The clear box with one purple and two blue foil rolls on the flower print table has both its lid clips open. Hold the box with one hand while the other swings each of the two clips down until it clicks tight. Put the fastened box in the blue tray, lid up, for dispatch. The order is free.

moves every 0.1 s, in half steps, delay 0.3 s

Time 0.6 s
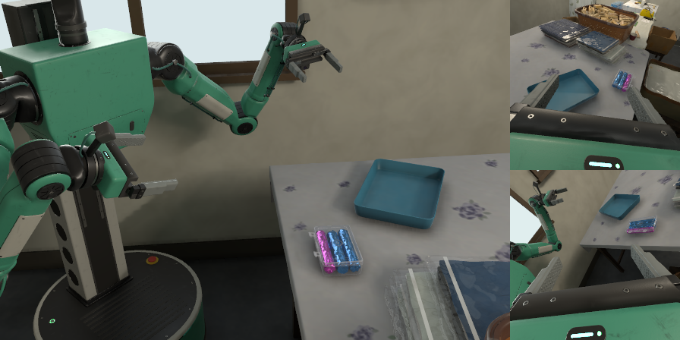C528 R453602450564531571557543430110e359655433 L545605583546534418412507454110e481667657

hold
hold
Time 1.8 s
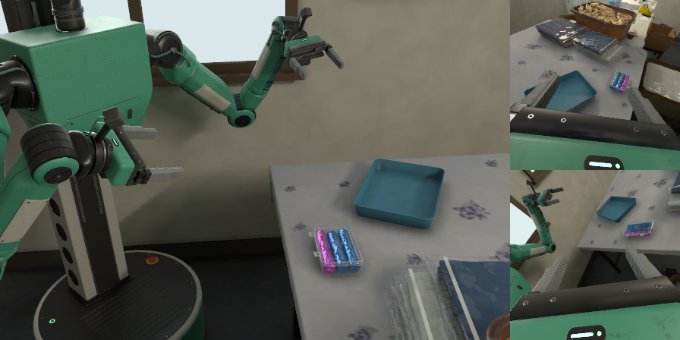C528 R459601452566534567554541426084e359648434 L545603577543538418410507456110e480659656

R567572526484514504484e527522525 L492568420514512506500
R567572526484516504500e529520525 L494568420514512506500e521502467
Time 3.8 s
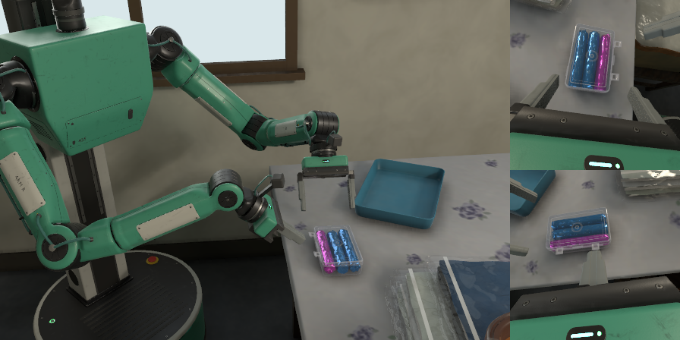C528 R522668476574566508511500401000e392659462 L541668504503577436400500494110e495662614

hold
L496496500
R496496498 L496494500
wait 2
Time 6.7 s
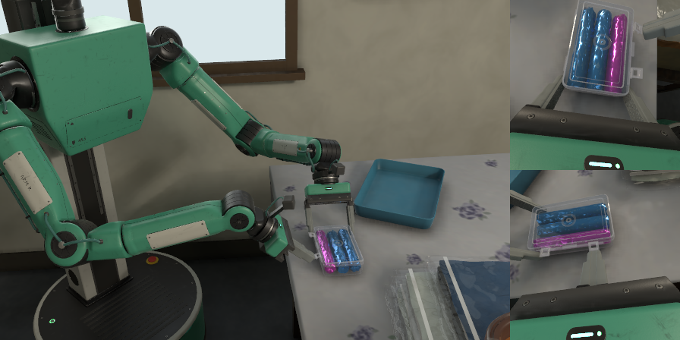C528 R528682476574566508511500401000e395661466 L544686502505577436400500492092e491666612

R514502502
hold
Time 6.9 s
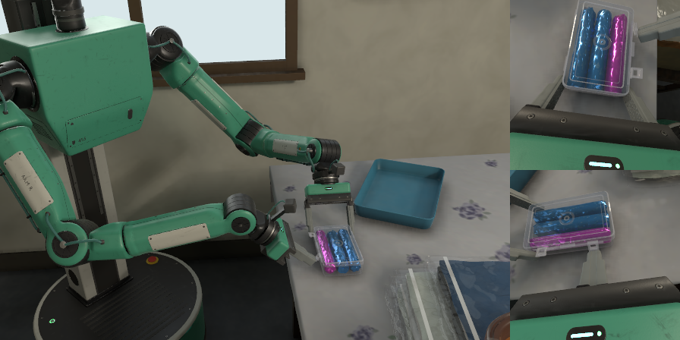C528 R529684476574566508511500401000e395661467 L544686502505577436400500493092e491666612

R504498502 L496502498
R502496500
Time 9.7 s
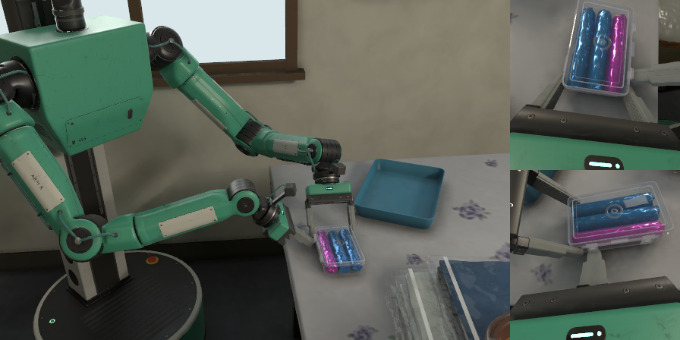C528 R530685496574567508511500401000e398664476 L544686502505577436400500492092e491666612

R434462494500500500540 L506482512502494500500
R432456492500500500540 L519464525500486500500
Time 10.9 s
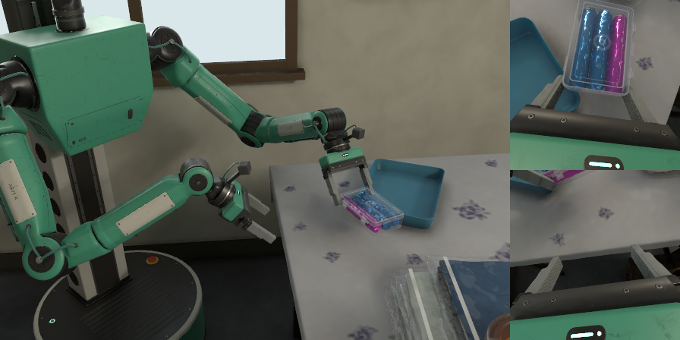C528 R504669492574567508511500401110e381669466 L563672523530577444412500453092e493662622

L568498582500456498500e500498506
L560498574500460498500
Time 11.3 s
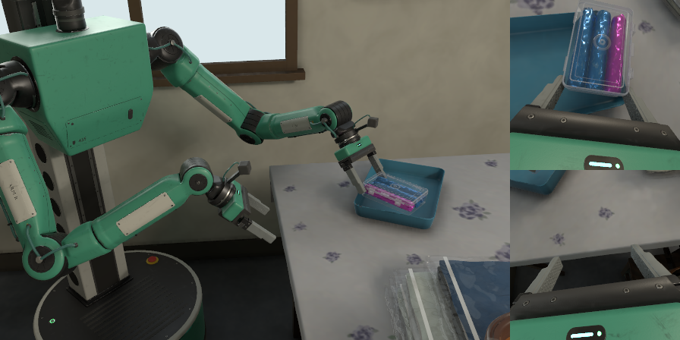C528 R504669492574567508511500401110e380669466 L579672541547577457434499425092e492662627

L521496527500486498500e508490508
L508496512e508490508
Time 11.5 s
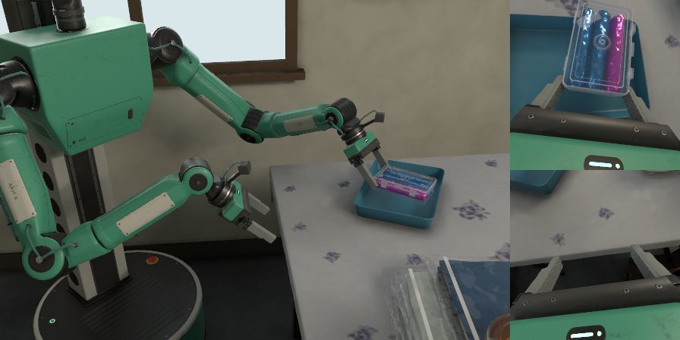C528 R504669492574567508511500401110e380669466 L586672550553577465446499416092e492662628

L500496502500498498500
L496496498
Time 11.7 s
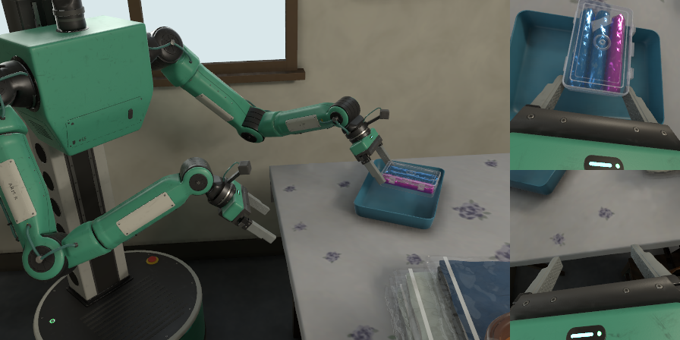C528 R504669492574567508511500401110e380669466 L590672555556577471455499411092e493661629

hold
hold
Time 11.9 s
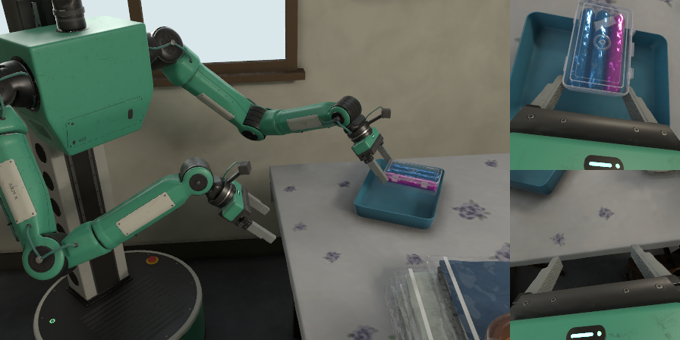C528 R504669492574567508511500401110e380669466 L592672557558577473457500409092e494660630

hold
L486500502500498498500
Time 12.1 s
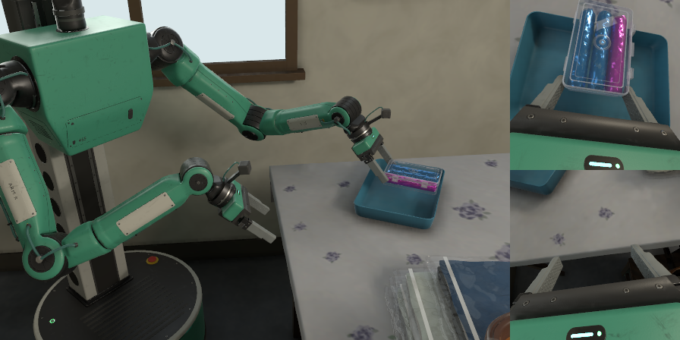C528 R504669492574567508511500401110e380669466 L592672557558577473458500409092e493660630

L478506505
L478516505500498498500
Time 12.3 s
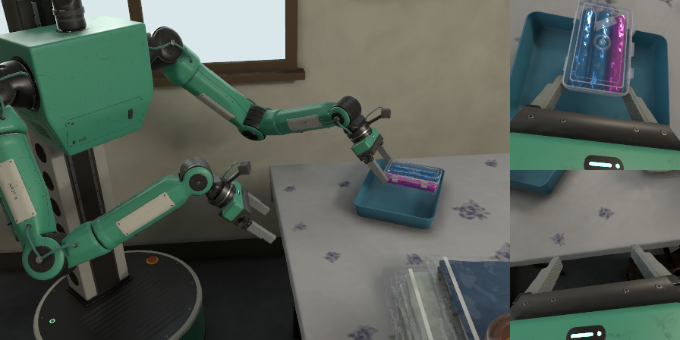C528 R504669492574567508511500401110e380669466 L592672557558577473458500409092e493660630

L482524503500496500500
L488532500
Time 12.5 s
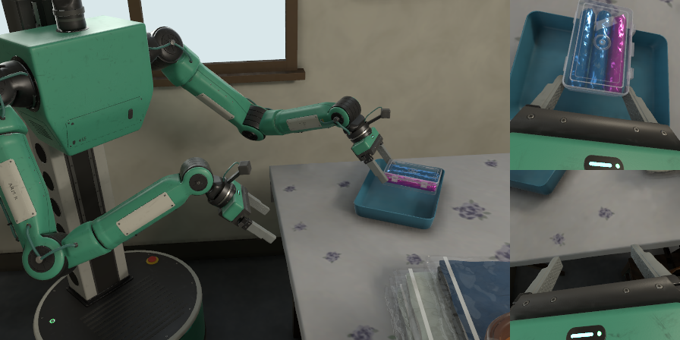C528 R504669492574567508511500401110e380669466 L591673557558577473458500409092e493661630

L496534500
L498530500
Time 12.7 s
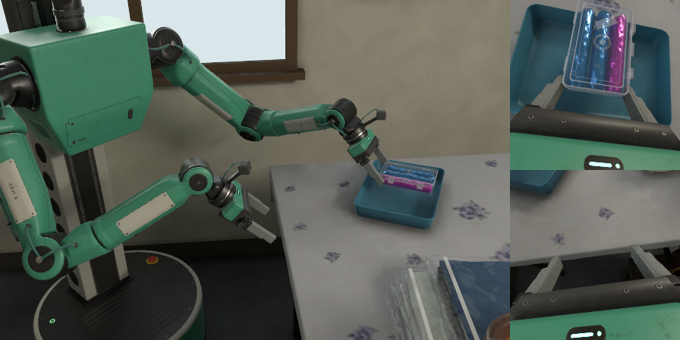C528 R504669492574567508511500401110e380669466 L588675558559577474459500409092e491662632

L498524500
L498514500
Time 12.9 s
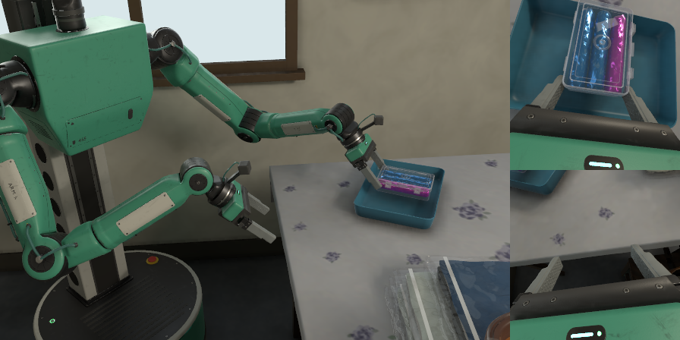C528 R504669492574567508511500401110e380669466 L587679558558577475460500408092e490663632

L496506500
L496504500
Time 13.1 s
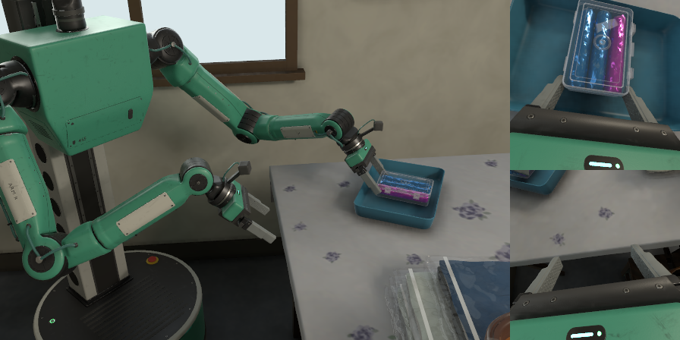C528 R504669492574567508511500401110e380669466 L587683558558577475460500408092e488664632

L496502500500500502513
hold
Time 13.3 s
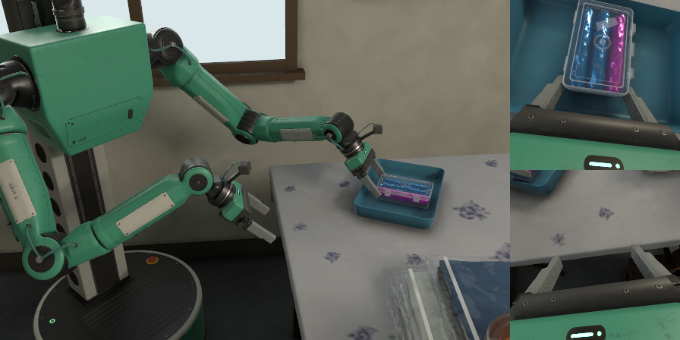C528 R504669492574567508511500401110e380669466 L587685558559577475460500408092e488665632

hold
hold
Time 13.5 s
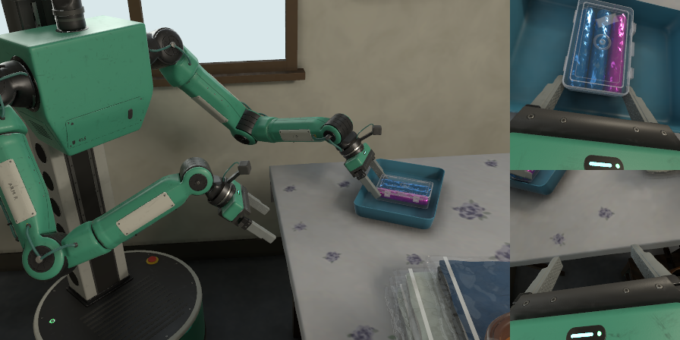C528 R504669492574567508511500401110e380669466 L587685558559576475460501408092e487665632

hold
hold
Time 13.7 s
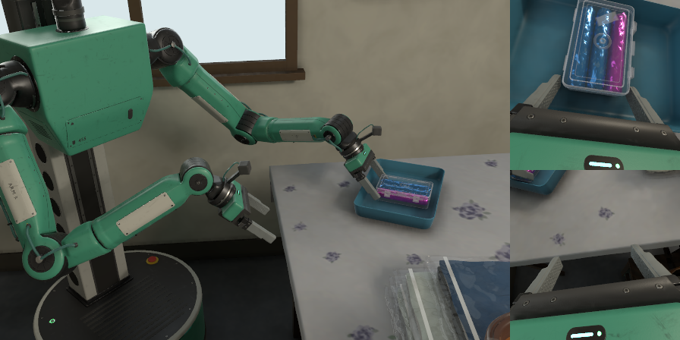C528 R504669492574567508511500401110e380669466 L587686558559577475460500408105e487665632

L498484500
L496468500
L492450502
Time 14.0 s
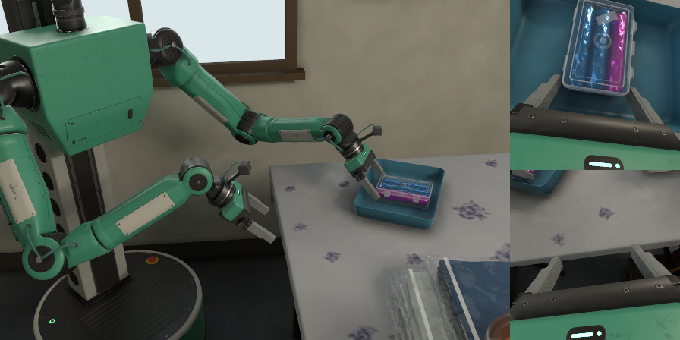C528 R504669492574567508511500401110e380669466 L587686558559577475460500408105e487665632

L488438504500500500504
L476428509e510488508
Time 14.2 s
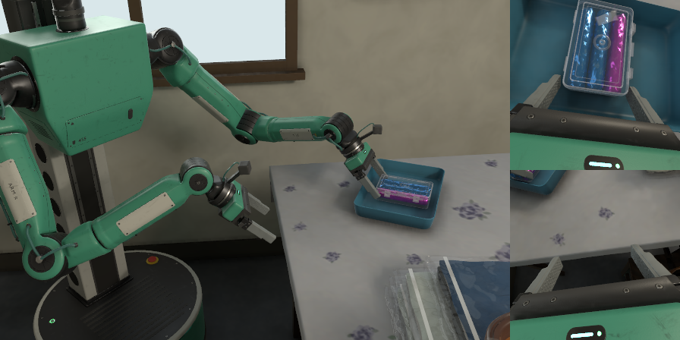C528 R504669492574567508511500401110e380669466 L587684558559577475460500408105e488665632

L462428513e504492512
L456432515
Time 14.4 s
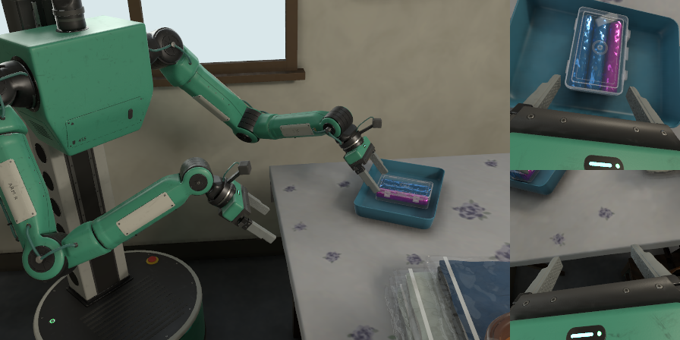C528 R504669492574567508511500401110e380669466 L586678558559577475460500408107e489664633

L458438515
L468456511
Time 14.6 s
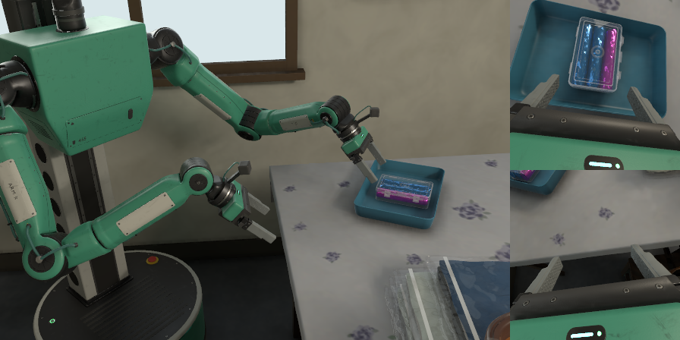C528 R504669492574567508511500401110e380669466 L583670559559577474460500408109e490662634

L480472507
R498498500
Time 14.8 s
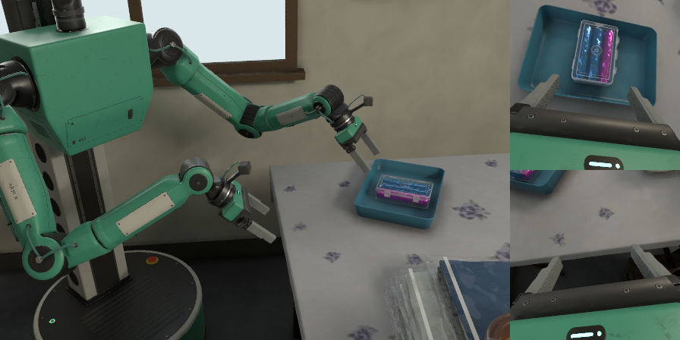C528 R504669492574567508511500401110e380669466 L579663561559577475460500408109e490661636

L496494500
hold
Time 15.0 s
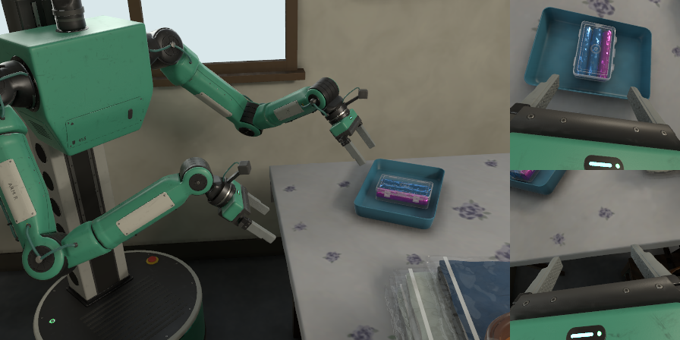C528 R504669492574567508511500401110e380669466 L576659562559577474460500408109e490660638

hold
hold
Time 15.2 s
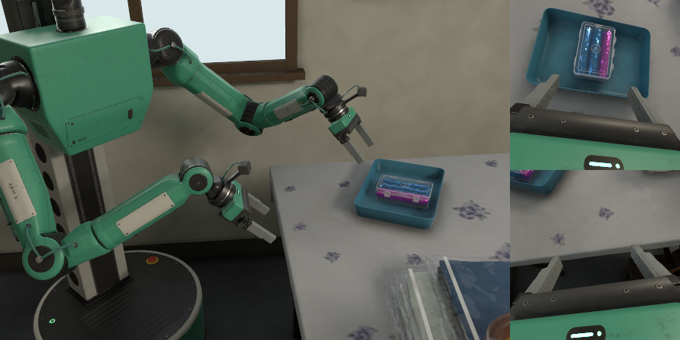C528 R504669492574567508511500401110e380669466 L576658562559577475460500408109e490660639

hold
hold
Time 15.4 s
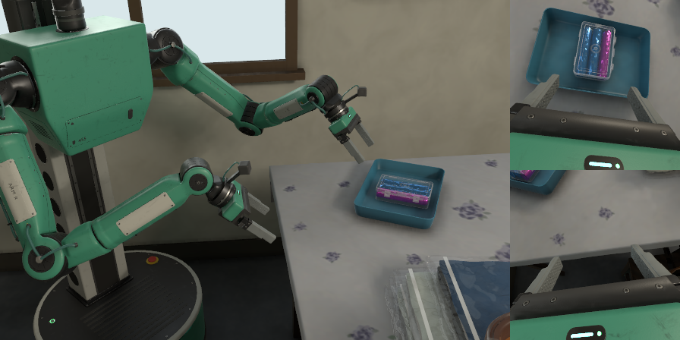C528 R504669492574567508511500401110e381669466 L575658562559577475460500408109e490660639

hold
hold
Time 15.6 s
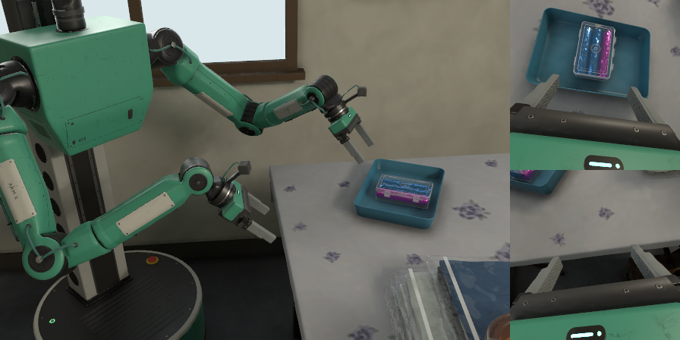C528 R504669492574567508511500401110e381669466 L575658562559577475460500408109e490660639

hold
hold
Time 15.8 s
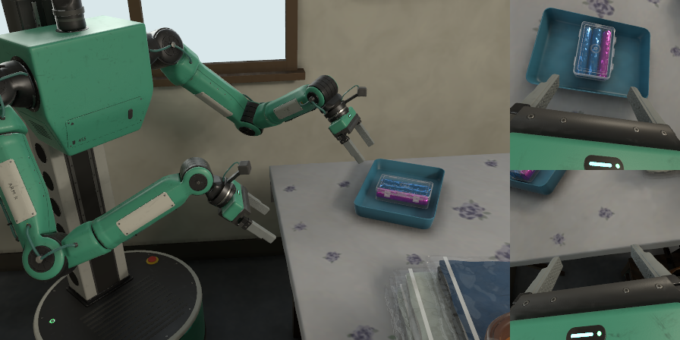C528 R504669492574567508511500401110e381669466 L575658562559577475460500408109e490660639

done
